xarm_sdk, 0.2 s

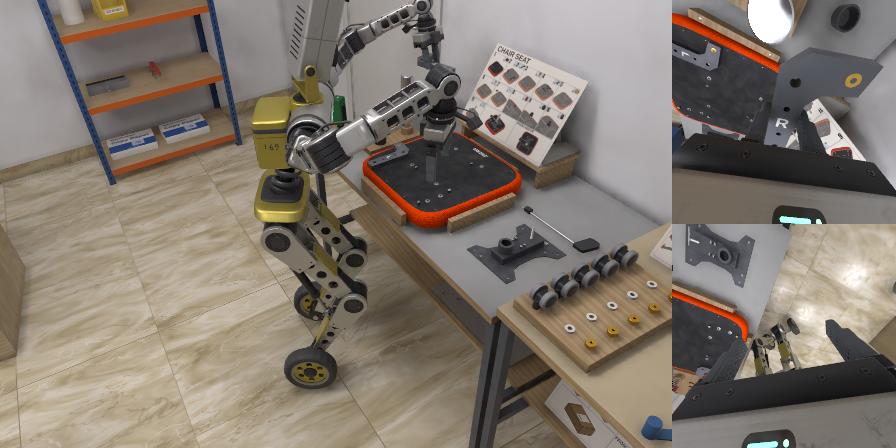R 392 -360 400, 0 0 -100, -38 -93 0, 110. L 453 429 322, 17 -17 -97, 73 69 0, 35. Base. Camera 245 -1496 1127, -8 78 -62, 100 4 -7
right.set_servo_cartesian([392.3, -360.3, 400.0, -179.8, 0.0, -22.3])
right.set_gripper_position(850)
left.set_servo_cartesian([453.3, 428.8, 322.4, 179.8, 14.0, 133.4])
left.set_gripper_position(273)
base.move(0.0, 0.0, 0.0)

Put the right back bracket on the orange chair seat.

right.set_servo_cartesian([392.3, -360.3, 400.1, -179.8, 0.0, -22.3])
left.set_servo_cartesian([453.4, 375.1, 321.4, 180.3, 13.8, 123.5])
left.set_gripper_position(0)
